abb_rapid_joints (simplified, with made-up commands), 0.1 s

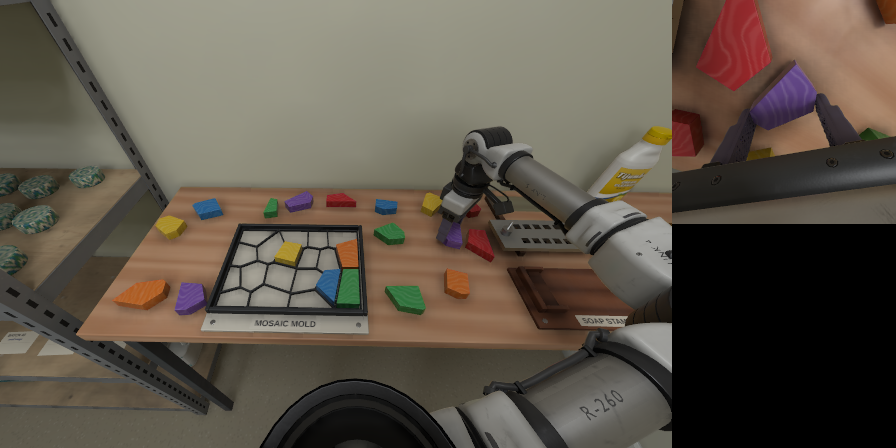R joints 67 100 -90 94 -80 89 -27, 748 -176 30, 0 0 -100, -82 58 0, 66. Torso joints 611. Base. Camera 250 15 502, 69 13 -71, 19 -98 0
MoveAbsJ [66.8,100.2,-90.1,94.3,-79.7,89.1,-27.3], v10, fine, tool0;
g_MoveTo 65.6;
Set_torso [610.9];
Set_base [0.0,0.0,0.0];

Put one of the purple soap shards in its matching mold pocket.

MoveAbsJ [66.8,102.2,-87.9,95.5,-77.6,90.8,-26.9], v150, fine, tool0;
g_MoveTo 61.7;
Set_base [-0.1,0.1,0.0];
